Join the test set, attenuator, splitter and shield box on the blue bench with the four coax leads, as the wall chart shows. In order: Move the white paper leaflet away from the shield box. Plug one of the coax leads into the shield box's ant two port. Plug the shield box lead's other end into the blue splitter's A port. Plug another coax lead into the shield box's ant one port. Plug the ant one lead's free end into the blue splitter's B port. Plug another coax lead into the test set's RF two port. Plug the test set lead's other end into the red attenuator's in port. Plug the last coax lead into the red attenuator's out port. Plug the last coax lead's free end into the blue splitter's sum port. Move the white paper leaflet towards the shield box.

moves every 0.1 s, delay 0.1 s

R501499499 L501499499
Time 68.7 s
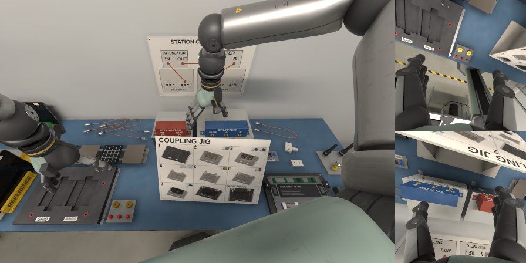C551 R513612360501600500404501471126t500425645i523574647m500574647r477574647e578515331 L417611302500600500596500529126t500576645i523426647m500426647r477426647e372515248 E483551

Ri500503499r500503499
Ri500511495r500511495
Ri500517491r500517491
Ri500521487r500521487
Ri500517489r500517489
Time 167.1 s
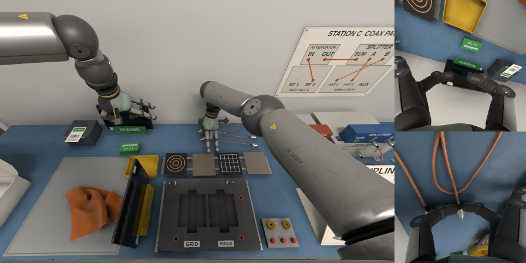C549 R514662380486597481530486406006t500487629i523599633m500511631r477602630e543565320 L437603358492597525404500471022t500521629i523399631m500481630r477398629e389516293 E500549

Rt500519486i500496503m500473476r500492507
Rt500519487i500494504m500473477r500491508
Rt500517489i500494504m500474479r500490508
Rt500515491i500493504m500476482r500491507
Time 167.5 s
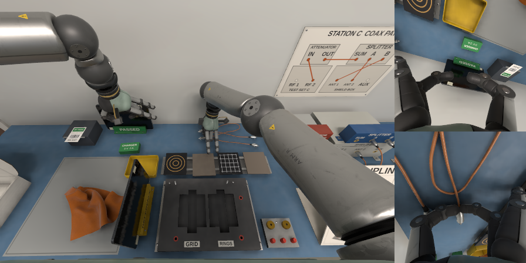C549 R514662379486597480530485406000t500489626i523594636m500506628r477600632e542565320 L437603358492597525404500471022t500521629i523399631m500481630r477398629e389516293 E500549

Rt500514492i500493504m500477484
Rt500512493i500494504m500480486r500492506
Rt500510495m500483489
Rt500509496i500499500m500486492r500493505
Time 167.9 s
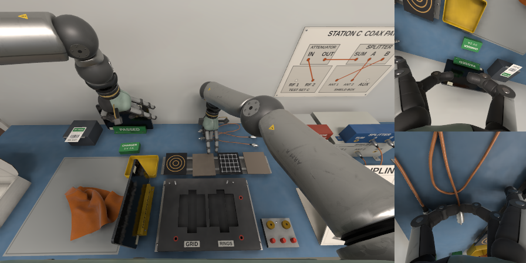C549 R514662379486597480530485406000t500490627i523587641m500506629r477600632e542565320 L437603358492597525404500471022t500521629i523399631m500481630r477398629e389516293 E500549

Rt500506497i500502498m500489494r500494505
Rt500504498i500504497m500493496
Rt500504498i500506497m500493496r500495504
R501489498i500506497r500497503
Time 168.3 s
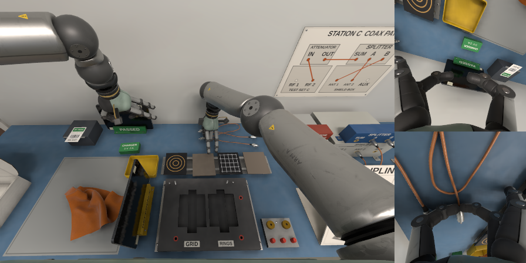C549 R514662379486597480530485406000t500490628i523587640m500506630r477601631e542565320 L437603358492597525404500471022t500521629i523399631m500481630r477398629e389516293 E500549

R501469498m500492496
R501450498t500505497i500502498m500491495
R501440496t500505498i500502498m500492496
R501437494t500503498m500495497
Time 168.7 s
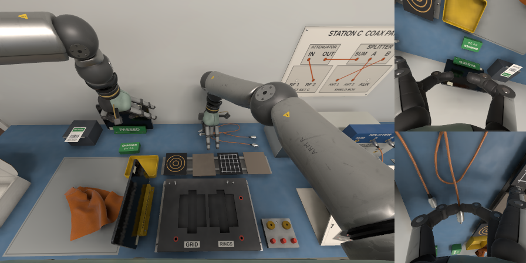C549 R514651379486597481530486406000t500489629i523593637m500506631r477596635e548555322 L437603358492597524404500471022t500521629i523399631m500481630r477398629e389516293 E500549

R501437494i500501500
R500437494500501501500t500504498m500494497r500502498
R499439491500503501500m500493496e507456492
R499439487500506501500t500505497i500501499e514453489
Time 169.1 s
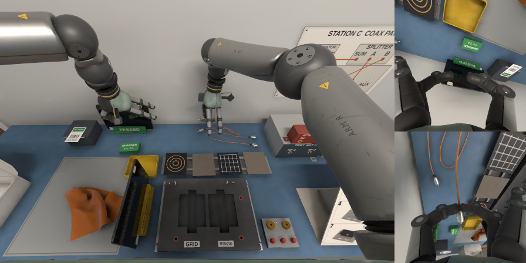C549 R514620378485597483529487405000t500489629i523595636m500506631r477595636e556531321 L437603358492597525404500471022t500521629i523399631m500481630r477398629e389516293 E500549

R497440481500510501500i500502498m500492495r500502498e519457487
R494448473500517502500t500506497i500501499m500491495r500502498e531465487
R490461465500523502500t500506496i500497502m500490494r500502499e543477487
R487468458501528503500t500507496i500495503m500489493e549489489
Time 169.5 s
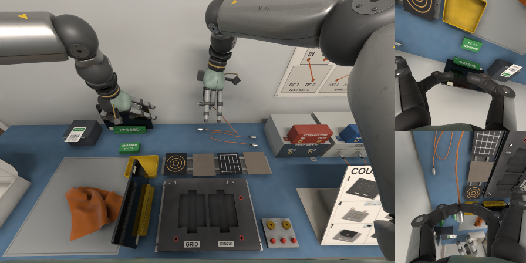C549 R511597369481597487509489401000t500489629i523596635m500506631r477592638e572515315 L437603358492597525404500471022t500521629i523399631m500481630r477398629e389516293 E500549

R485470454502533503500e547497489
R484471451503535503500t500508495i500497502m500488492e537497489
R482471450503536503500m500487492e523486485
R483473452503533502500t500509495m500486491e509480485
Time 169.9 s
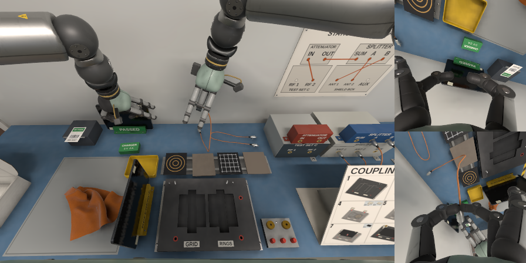C549 R504584350474597503462493408000t500489629i523591638m500506631r477595636e588511309 L437603358492597524404500471022t500521629i523399631m500481630r477398629e389516293 E500549

R485477458502529501500t500509494e499476485
R488482467501524501500t500510494m500485490e493476487
R492487476501518501500m500484489
R495490480501515501500e492486492
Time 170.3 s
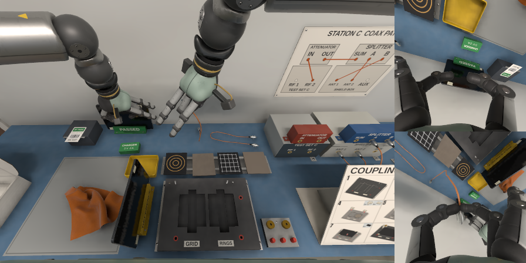C549 R498576336476596517431496427000t500490629i523590638m500506631r477595636e588503304 L437603358492597525404500471022t500521629i523399631m500481630r477398629e389516294 E500549

R497491481500513500500t500511493i500499500m500482488r500499500e491482488
R503492481500515500500e494483487
R513495482501518499500t500512492i500498501m500481486r500498502e501486488
R528503489501519499500i500497502m500480485r500494504e512489485
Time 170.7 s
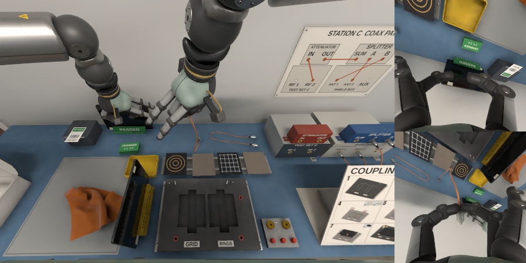C549 R497572328480595523417496445000t500490629i523589639m500506631r477594636e585495299 L437603358492597524404500471022t500521629i523399631m500481630r477398629e389516293 E500549

R543513499500517499500t500513491e525498487
R554519506499515499500t500514491i500497502m500479484r500496503e534509492 L512503501
R557521509498514499500t500512492i500494503m500481486r500495503e537516495 L529508504499500500500
R559522511498513499500t500511493i500493504m500483488r500495503e536511488 L543513505498500500500
